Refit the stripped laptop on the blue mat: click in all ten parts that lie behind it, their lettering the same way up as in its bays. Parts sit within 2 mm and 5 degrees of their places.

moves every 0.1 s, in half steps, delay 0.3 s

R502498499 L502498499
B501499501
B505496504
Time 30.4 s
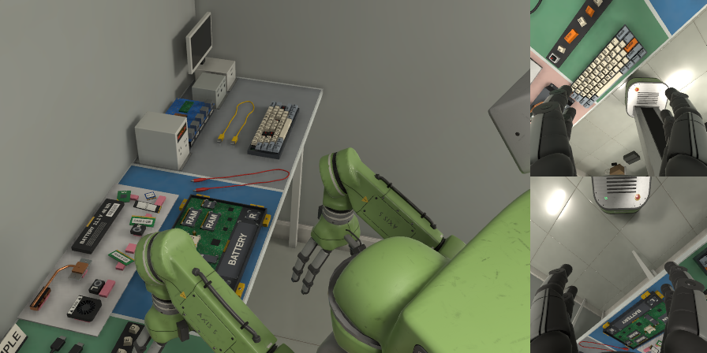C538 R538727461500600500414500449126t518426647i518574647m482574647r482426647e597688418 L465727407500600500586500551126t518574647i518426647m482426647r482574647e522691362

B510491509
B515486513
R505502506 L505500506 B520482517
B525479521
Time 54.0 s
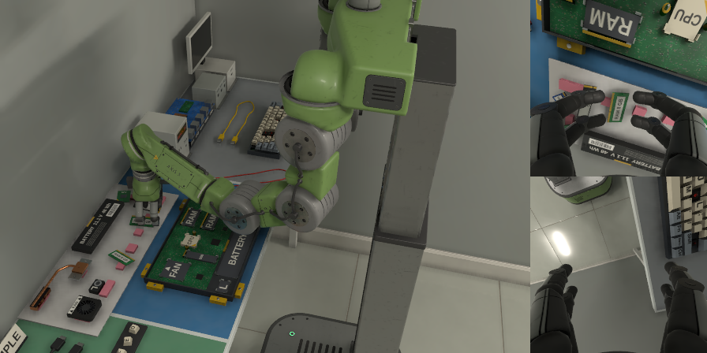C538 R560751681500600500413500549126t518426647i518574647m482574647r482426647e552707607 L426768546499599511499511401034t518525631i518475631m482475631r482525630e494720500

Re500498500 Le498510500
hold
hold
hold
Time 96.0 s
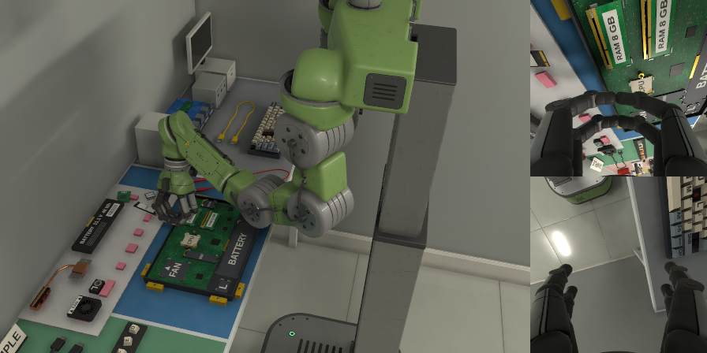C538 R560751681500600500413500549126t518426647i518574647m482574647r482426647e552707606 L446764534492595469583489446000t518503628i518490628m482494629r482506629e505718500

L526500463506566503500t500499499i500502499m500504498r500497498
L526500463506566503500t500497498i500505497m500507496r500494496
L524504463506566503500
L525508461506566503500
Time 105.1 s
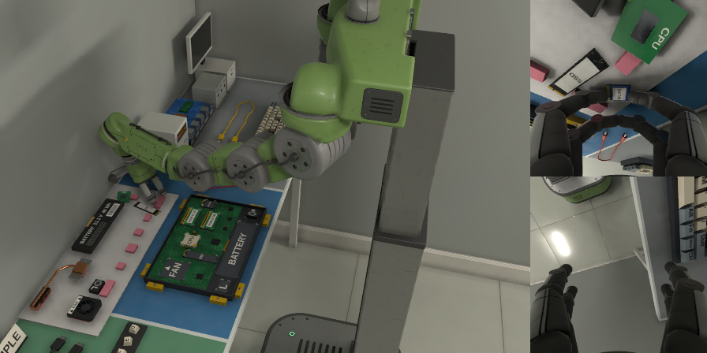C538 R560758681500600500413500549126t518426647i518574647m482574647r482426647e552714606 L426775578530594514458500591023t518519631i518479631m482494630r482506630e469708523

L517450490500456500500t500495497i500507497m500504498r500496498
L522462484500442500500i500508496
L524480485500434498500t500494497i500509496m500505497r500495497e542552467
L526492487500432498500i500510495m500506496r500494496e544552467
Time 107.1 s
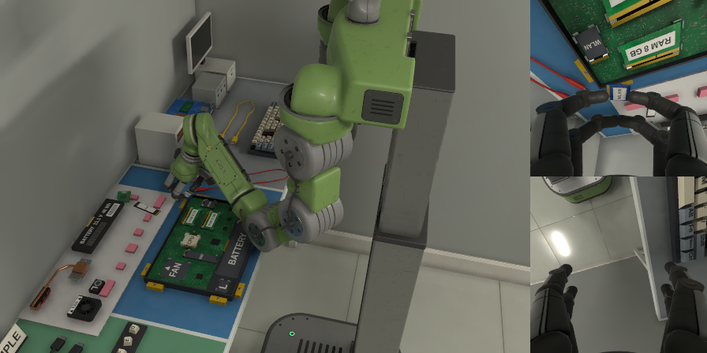C538 R560758681500600500413500549126t518426647i518574647m482574647r482426647e552714606 L446765568473595518445500416023t518519631i518480631m482494629r482506630e508735501

L523498489500432500500
L523498491500432500500
L523500491500432498500
L521498490500430500500
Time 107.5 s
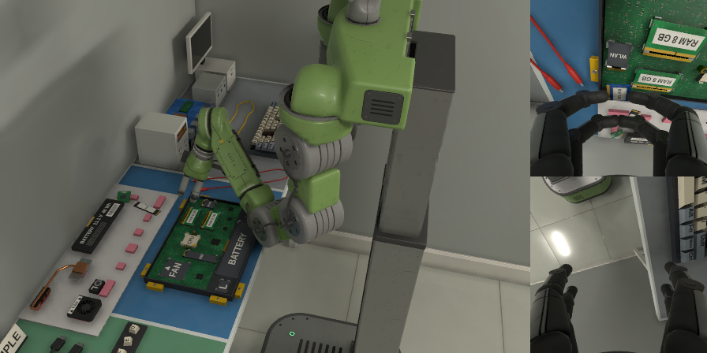C538 R560758681500600500413500549126t518426647i518574647m482574647r482426647e552714606 L451765566468595502495500400023t518519631i518480631m482494629r482506630e510734504

L521500488500430500500
L521500488500432500500
L521500488500432500500
L521502488500430500500
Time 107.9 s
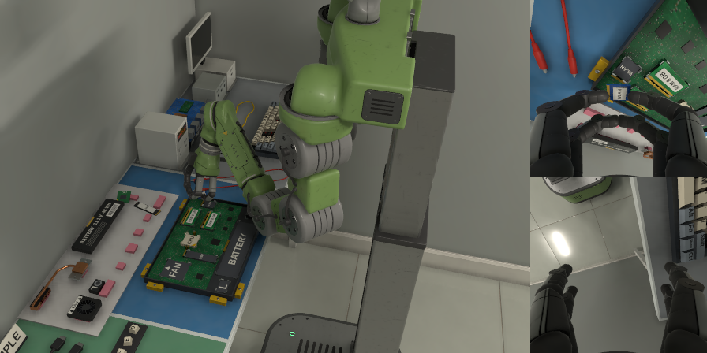C538 R560758681500600500413500549126t518426647i518574647m482574647r482426647e552714606 L456765564471595485545500411023t518519631i518480631m482494629r482506630e510729508

L519508488502432500500
L517520490502442500500
L513528491500458500500
L507518495500476500500
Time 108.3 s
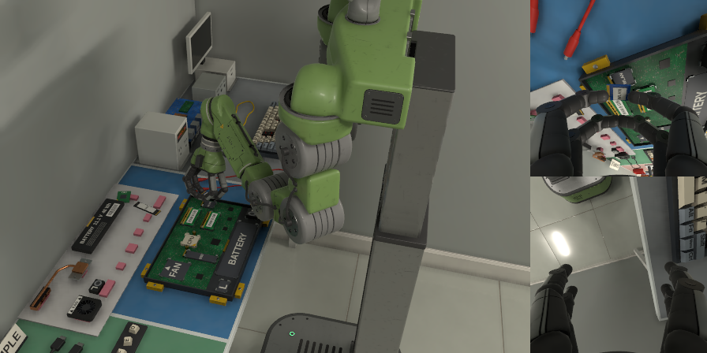C538 R560758681500600500413500549126t518426647i518574647m482574647r482426647e552714606 L461765561482594472584500445023t518519631i518480631m482494629r482506630e508720512

L504506498t500494497i500509496m500506497r500494497
L502500498t500495498i500507497m500503499r500497499
Lt500496498i500506497m500502499
hold
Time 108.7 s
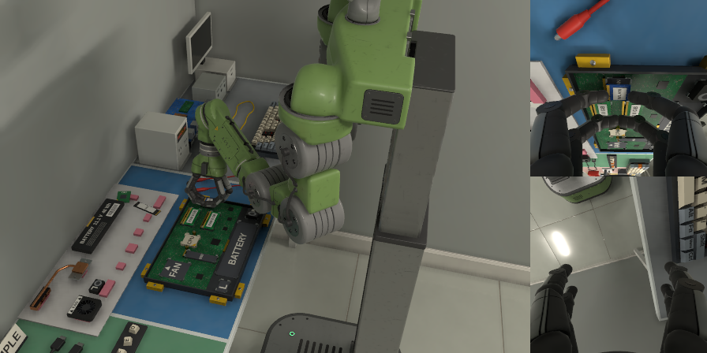C538 R560758681500600500413500549126t518426647i518574647m482574647r482426647e552714606 L464770560492594468597500475023t518519631i518480631m482494629r482506630e507716513

L502504498
L502508500
L502508502e500500502
L502506500e502496500
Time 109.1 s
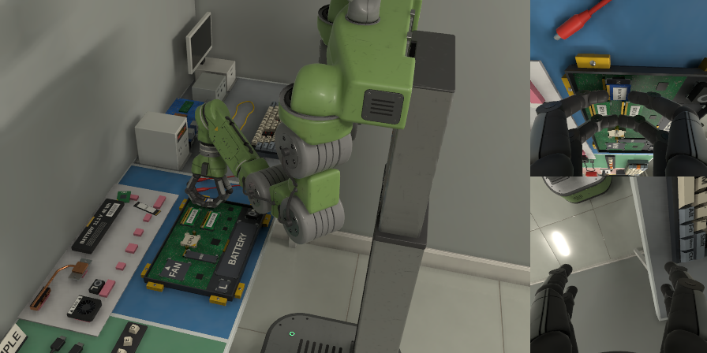C538 R560758681500600500413500549126t518426647i518574647m482574647r482426647e552714606 L464770560492595468597500476023t518519631i518480631m482493630r482506630e507717512

L500504498m500503498e502498498
Le502500500
hold
Lm500503499
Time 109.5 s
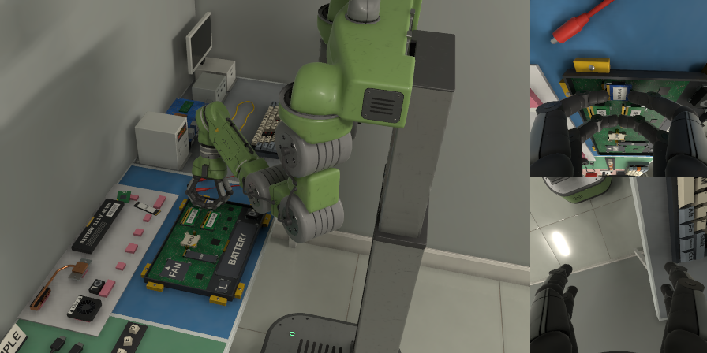C538 R560758681500600500413500549126t518426647i518574647m482574647r482426647e552714606 L464772560492595468597500476023t518519631i518480631m482493630r482506630e507717513

Lt500497498i500504498m500502499r500498499
Lt500499500i500502500m500501500r500499500
Lt500501500i500499500m500499500r500501500
Lt500502500i500498500r500501500
Lt500503500i500497500m500498500r500502500
Lt500503500i500496501m500497500r500503500
Lt500505500i500493501m500492500r500508500
Lt500508500i500486501m500483500r500517500
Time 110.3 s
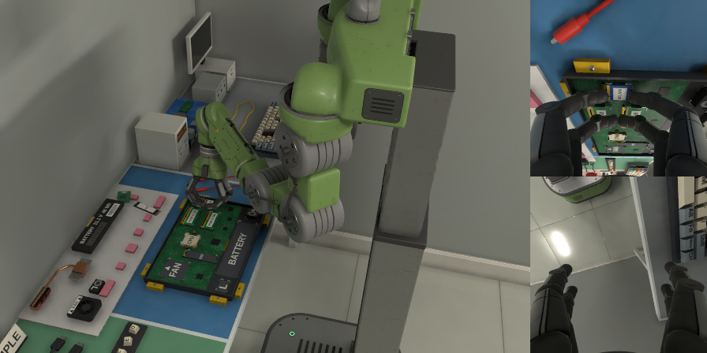C538 R560758681500600500413500549126t518426647i518574647m482574647r482426647e552714606 L464772560492595469597500476024t518520631i518479631m482492630r482507631e507717513

Lt500505500i500485501r500516500
Lt500501499i500487501
L500498498i500498499
Li500505499
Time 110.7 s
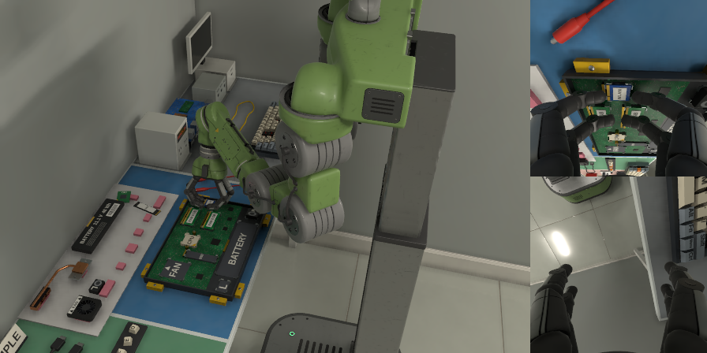C538 R560758681500600500413500549126t518426647i518574647m482574647r482426647e552714606 L464772560492595469597500475035t518525631i518474630m482485630r482514631e507717513

Li500508499
Li500508500
Li500506500
hold
